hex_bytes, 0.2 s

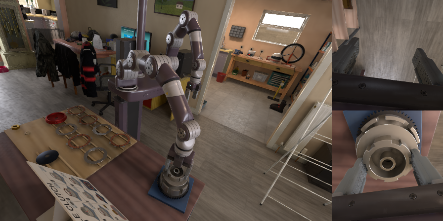R 127 546 425, 0 100 0, 92 1 -39, 77. L 223 427 898, 0 100 0, 65 0 76, 94. Base. Camera 665, 8 51 86, 99 -15 0

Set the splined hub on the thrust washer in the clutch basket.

8078048D7800800800498800800800800800800000800800800
